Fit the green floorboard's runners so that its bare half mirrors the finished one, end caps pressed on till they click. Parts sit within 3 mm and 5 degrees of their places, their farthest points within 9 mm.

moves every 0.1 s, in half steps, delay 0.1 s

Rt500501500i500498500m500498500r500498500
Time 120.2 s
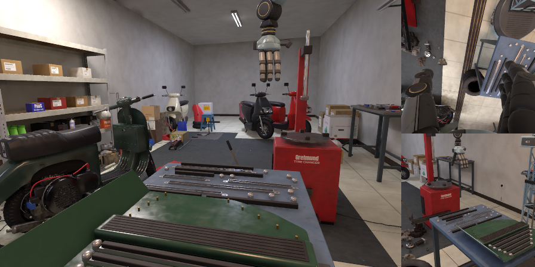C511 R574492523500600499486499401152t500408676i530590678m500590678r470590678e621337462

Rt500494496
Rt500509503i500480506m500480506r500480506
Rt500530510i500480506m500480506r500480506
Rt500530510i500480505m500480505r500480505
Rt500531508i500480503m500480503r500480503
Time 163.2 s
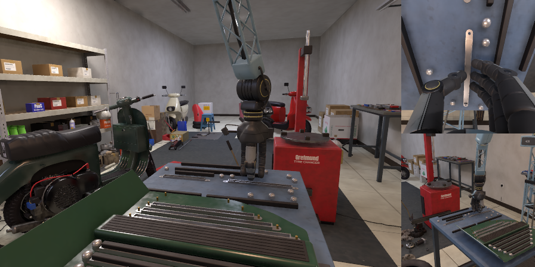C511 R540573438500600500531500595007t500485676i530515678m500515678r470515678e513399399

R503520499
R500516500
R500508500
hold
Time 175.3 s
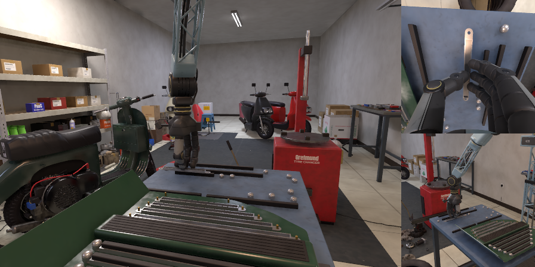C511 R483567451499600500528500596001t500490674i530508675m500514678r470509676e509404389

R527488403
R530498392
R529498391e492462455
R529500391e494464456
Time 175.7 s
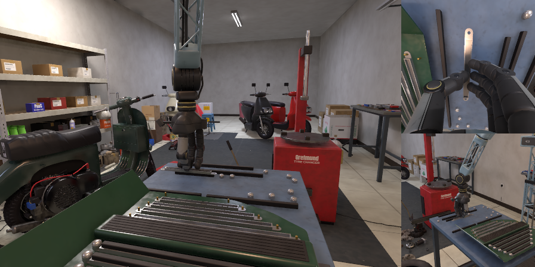C511 R488564433499600500528500596001t500490674i530508675m500514678r470509676e507393381

R529500395498498499500e496468461
R525500411e498474474
R521502427e500480484
R514506448e499490488
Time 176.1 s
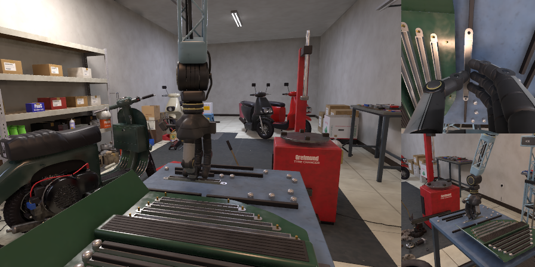C511 R493564413499600500527500596001t500490674i530508675m500514678r470509676e507386374

R510506464e499496493
R505504482e499502497
hold
hold
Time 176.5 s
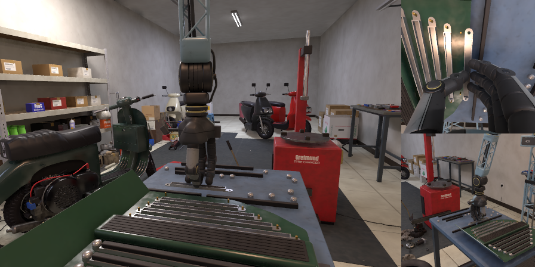C511 R496565405500600500527500596001t500490674i530508675m500514678r470509676e507385373

hold
hold
R497502489
R495504479
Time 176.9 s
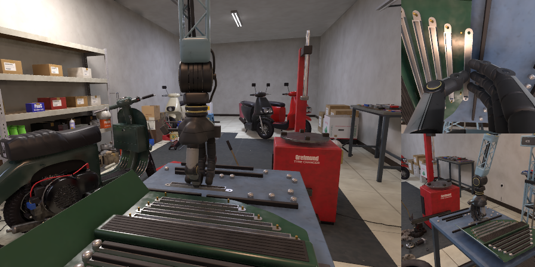C511 R495565405500600500527500596001t500490674i530508675m500514678r470509676e507385373

R494506477
R495508484
R498512492
R499514497
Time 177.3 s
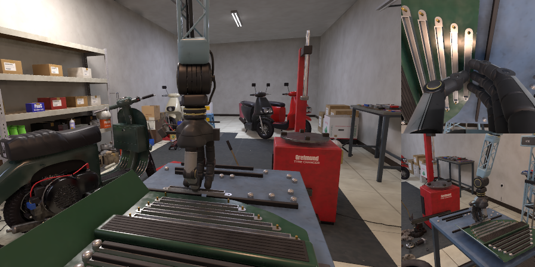C511 R494566401500600500527500596001t500490674i530508675m500514678r470509676e506386370

R500514500
R500514500
R500516500
R500516500
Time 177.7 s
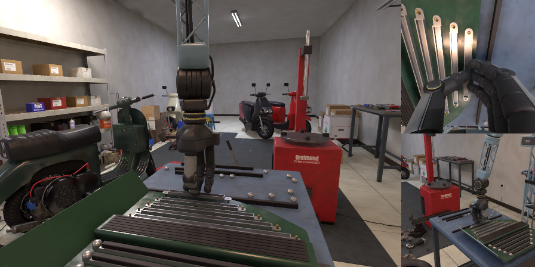C511 R494569401500600500527500596001t500490674i530508675m500514678r470509676e506388371

R500510500
hold
hold
Rt500492503i500508502r500508502
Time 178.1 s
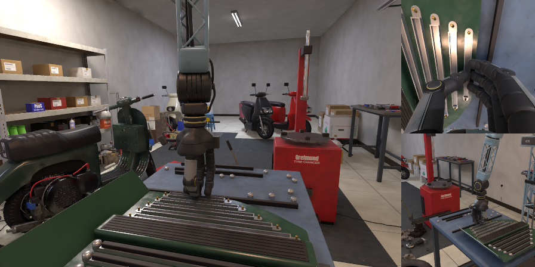C511 R494571401500600500527500596001t500490674i530508675m500514678r470509676e506390371

Rt500488505i500510502r500510502
Rt500483506i500510502
Rt500480506
Rt500484504i500500501r500500501
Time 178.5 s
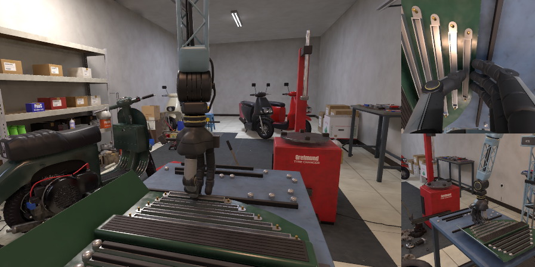C511 R494571401500600500527500596010t500481678i530517677m500514678r470517677e506390372

Rt500492502i500497500r500498500
Rt500499500r500497499
R498504495t500507498i500498499
Rt500514495
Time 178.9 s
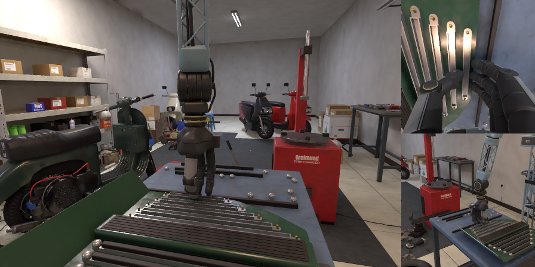C511 R494571401500600500527500596013t500478678i530515677m500514678r470516677e506390372

Rt500518493
Rt500519492
hold
Rt500505498
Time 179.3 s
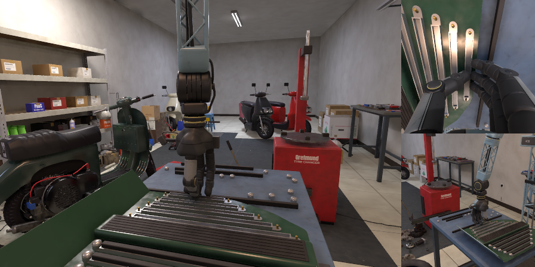C511 R494571400500600499527501596000t500493673i530515677m500514678r470515677e506390371

R503498504t500497501
R503492504t500490504
R502484501t500483506
R498472499t500486505
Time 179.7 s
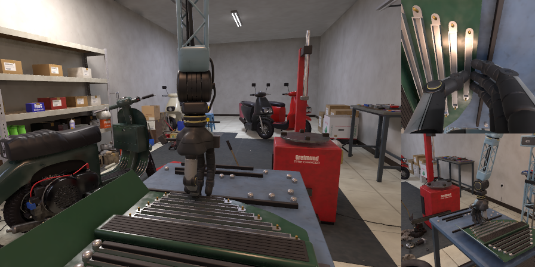C511 R494570401500600500527500596003t500489675i530515677m500514678r470515677e506390372

R499464497t500496501i500500501r500500501
R501474498t500504499
Rt500506498
hold
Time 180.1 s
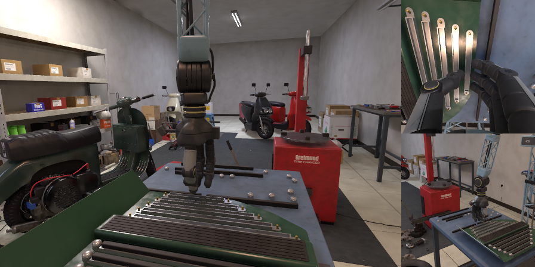C511 R494565400500600500527500596010t500482677i530515678m500514678r470515678e506384371

hold
hold
R500494500
R500490500
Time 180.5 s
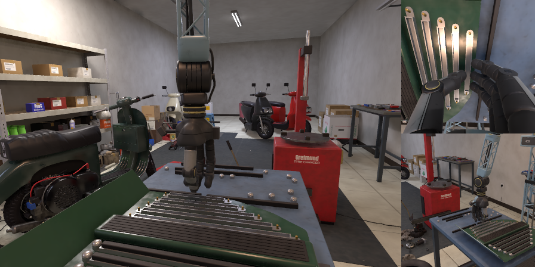C511 R494565400500600500527500596007t500484676i530515678m500514678r470515678e506384370

R500488500
R502490501
hold
hold
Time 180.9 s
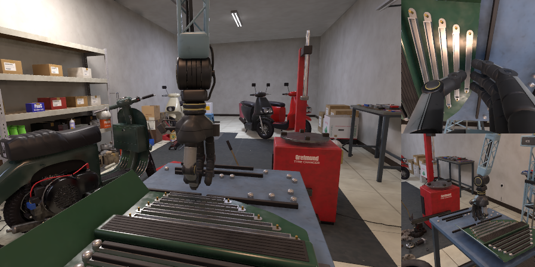C511 R494563400500600500527500596007t500485676i530515678m500514678r470515678e506383370

hold
Ri500500501m500501500r500500501
R500498500t500490504i500516505m500511504r500516505
Rt500469507i500540507m500535507r500553506
Rt500439505i500587492m500560504r500582495
R500500500t500432497i500590479m500563497r500582483
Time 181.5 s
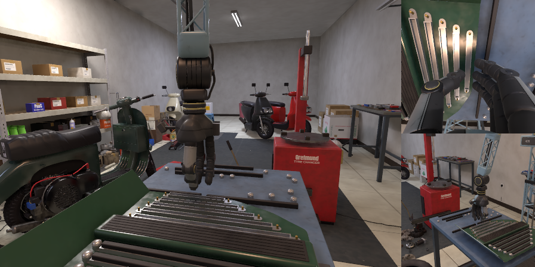C511 R494562400500600500527500596025t500477680i530529683m500525682r470531683e506382370

Rt500446493i500569474m500546493r500556479
Rt500470492m500524493r500528485
Rt500487495i500514490r500516489
Ri500507495r500512490
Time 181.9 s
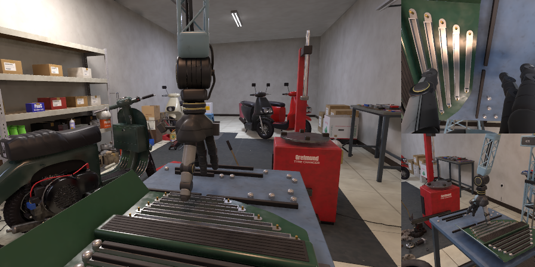C511 R494562400500600500527500596152t500412679i530618662m500587680r470612667e506382370

R502500501t500499498m500499499
R512500504500504500500t500503499m500495500
R526500507500512500500t500507499m500492500r500503498
R545500513500520500500t500510500m500490500
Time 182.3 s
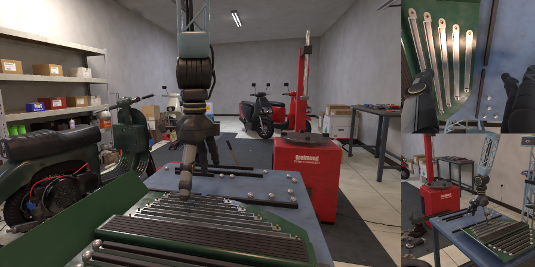C511 R495562400500600500528500596152t500410676i530624658m500588678r470623658e507382371

R560500518500526500500t500511500m500490500e519482580
R568500520498530499500t500510500m500489500e511490547
R568500518498530499500t500507500m500489500e498506492
R564500516500528500500t500506500m500489500e492512473
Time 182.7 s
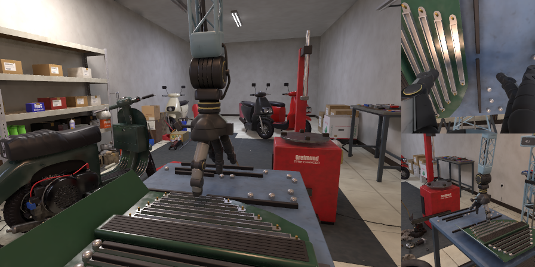C511 R506562404500600500544500590130t500422676i530624658m500575678r470625657e509380383

R573502521500532500500t500505500m500489500e493516483
R587502528500538500500t500507499m500489500e496518491
R595502530500542500500t500507499m500489500
R594500527501542498500t500508499m500489500
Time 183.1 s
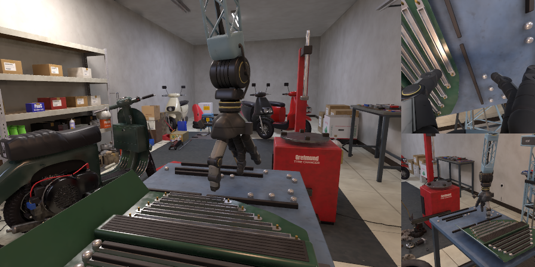C511 R520563408499600499563501578111t500428677i530624658m500562678r470625657e508382379

R594500527501542498500t500508500m500488500
R597502531501542498500t500509500m500488500
R596502528500542500500t500509500m500488500
R594500527500542500500t500510500m500488500
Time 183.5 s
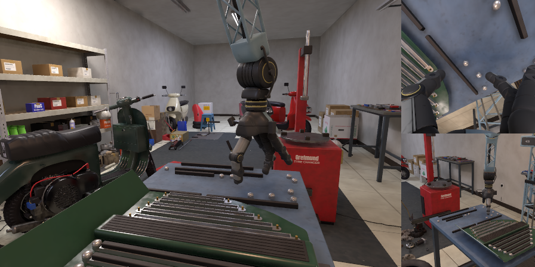C511 R539563414500600500583500556089t500437676i530624658m500549678r470625657e508387382

R594502527500542500500t500510500m500488500
R595504530500542500500t500509500m500488500
R593510529500542500500t500509500m500488500e526530579
R590520527498540499500t500510500m500488500
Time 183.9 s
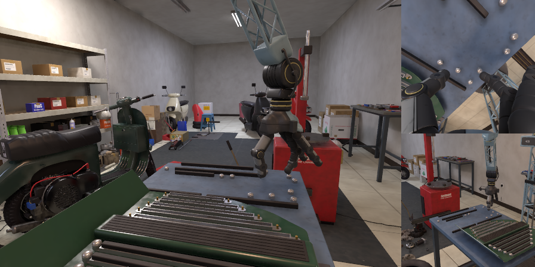C511 R558563419499600500596501529065t500447676i530624658m500535678r470625657e511392393

R578530523498534499500t500512500m500493500
R564536520501528498500t500512500m500494500
R544530512501520498500t500512500m500496500
R530522507501514498500t500512500
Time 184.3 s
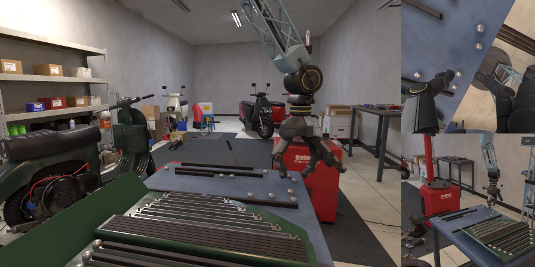C511 R574568424500600500600500505043t500459676i530624658m500525678r470625657e517400408

R513512505t500512500
R506506501500502500500m500499500
Rt500505498i500499500m500489496r500499501
Rt500501500i500501499m500499500r500500499
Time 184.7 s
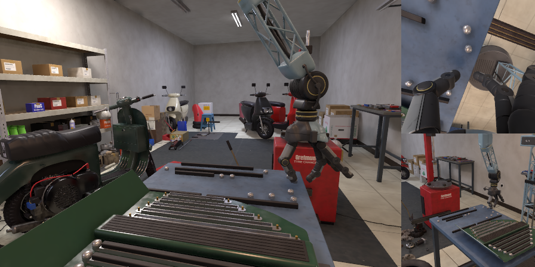C511 R578571425500600500600500498027t500471676i530624658m500522678r470625657e518404412

Rt500503500m500501500
R499500506t500506499i500503497m500495499r500499500
R500500518t500515495i500499501m500481491r500498502
R500502534t500501500i500503497m500502500r500504496
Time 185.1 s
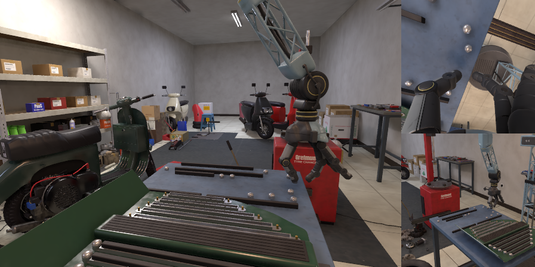C511 R578571426500600500600500498021t500475676i530622659m500519677r470620661e519404412

R501504550t500499501i500505496r500505496
R501506557i500505496
R500508555r500505496
R502512539r500504496
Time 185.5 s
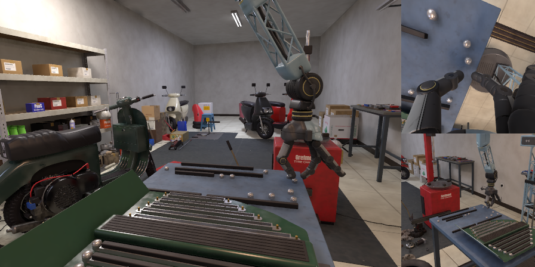C511 R577572434500600500600500499017t500478675i530624658m500519677r470621660e523402419

R499518520m500501501
R499524506
R500524500
R500518500
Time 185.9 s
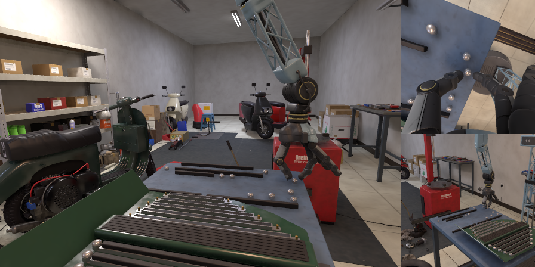C511 R577576439500600500600500499020t500477675i530623658m500521678r470624657e526404424

hold
hold
R500502500m500499500
R500500500t500504500m500495500
hold
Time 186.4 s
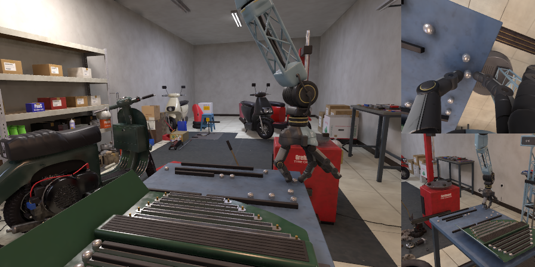C511 R577578440500600500600500498020t500477675i530623658m500521678r470625657e525406423

Rm500495500
Rt500501500m500499500
Rt500501499i500499500m500496498r500498502
Ri500497502r500494505
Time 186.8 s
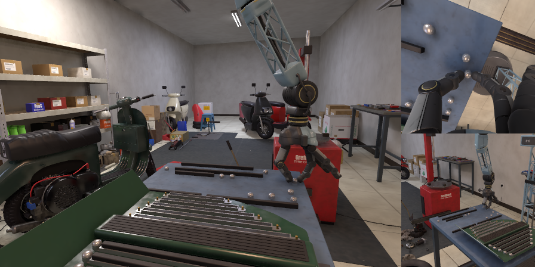C511 R577577440500600500600500498014t500480676i530623658m500517678r470625657e525406423

Rt500502499i500496503m500495498r500493506
Ri500498501m500496499r500492506
Ri500501499r500493506
Rr500493505
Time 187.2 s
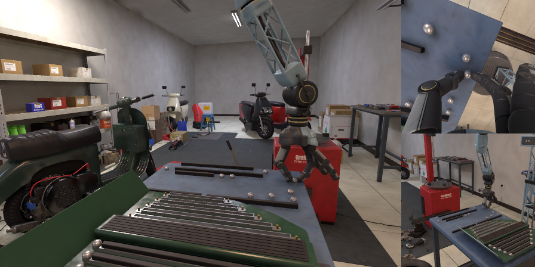C511 R577578440500600500600500499013t500480675i530614666m500516678r470617663e525406423

R500494500t500503500i500504497
R500482500
R499464497
R497444494
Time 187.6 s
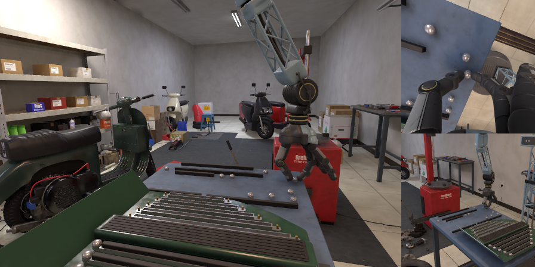C511 R578575440500600500600500498013t500480676i530615665m500516678r470611667e525405423

R493436483r500499501
R488442467
R480460444
R469478422
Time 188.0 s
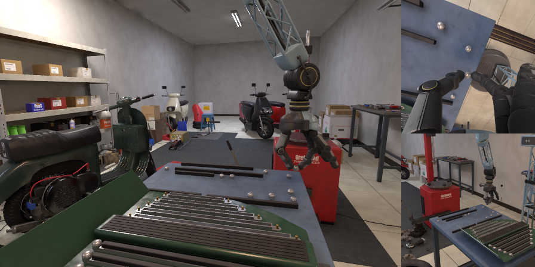C511 R576564435500600500600500498013t500480676i530616665m500516678r470611668e523394420

R462490405e458494417
R462496396e458496409
R461500393
R461502395
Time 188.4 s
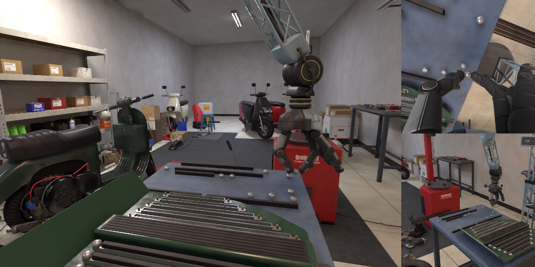C511 R569562416500600500600500498013t500480676i530616665m500516678r470610668e515392404

R460502393
R460500393
R461500393
R461500393e483488400
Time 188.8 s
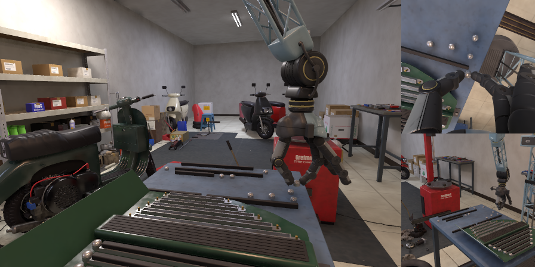C511 R561562395500600500600500498013t500480676i530616665m500516678r470610668e508391382

R461500395e489486406
R459500394
R460500397
R461500398e500482389
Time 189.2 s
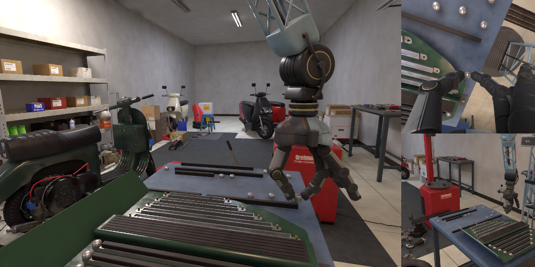C511 R553562374500600500600500498013t500480676i530616665m500516678r470610668e505389362

R465500409e505486387
R472500421e510490388
R479498441e512492405
R485500460e511496433
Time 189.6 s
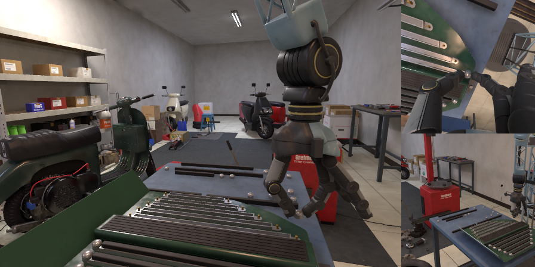C511 R546562357500600500600500498013t500480676i530616665m500516678r470610668e506386339

R490500476e507498465
Re503500486
hold
hold
